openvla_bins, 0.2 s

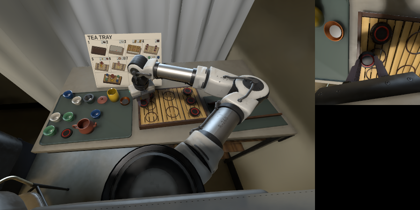R -72 -17 654, 0 57 82, 90 -35 25, 36. Base. Camera 604, 0 -58 -82

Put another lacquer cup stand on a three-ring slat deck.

144 129 132 128 134 134 72 128 128 128
